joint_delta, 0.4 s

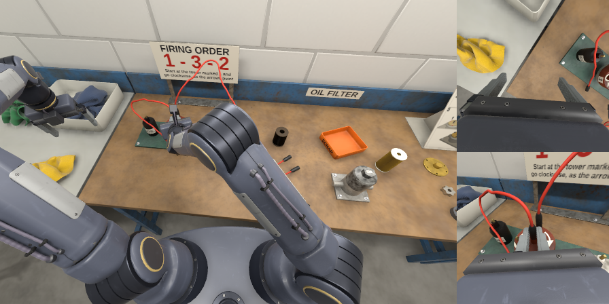R joints -57 70 -20 85 51 -29 -30, 582 218 128, 86 31 -41, 33 -94 -1, 15. L joints 24 22 -9 76 -13 63 -6, 468 518 209, 14 6 -99, 40 -92 0, 110. Torso joints 559. Base. Head 0 56. Camera 44 3 700, 55 0 -83, 0 -100 0

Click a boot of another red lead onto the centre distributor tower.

R499502501499497495502511 L500500500500500499500500 B500500500
